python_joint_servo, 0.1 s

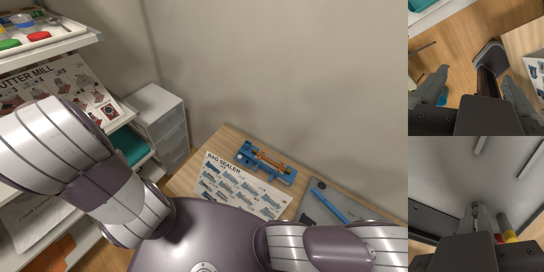R joints 80 53 31 93 -1 3 0, 118 -521 43, 0 0 -100, -98 -19 0, 9. L joints 63 -16 27 120 0 49 -35, 171 410 391, 0 1 -100, 48 -88 0, 94. Torso joints 797. Base. Camera 12 15 905, 59 14 -80, 22 -97 0
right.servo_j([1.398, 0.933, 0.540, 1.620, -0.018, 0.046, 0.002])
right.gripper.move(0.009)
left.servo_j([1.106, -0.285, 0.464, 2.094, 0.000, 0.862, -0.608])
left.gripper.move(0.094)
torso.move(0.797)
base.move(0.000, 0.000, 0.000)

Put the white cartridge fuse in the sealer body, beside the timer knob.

right.servo_j([1.399, 0.915, 0.541, 1.635, -0.016, 0.049, 0.000])
right.gripper.move(0.000)
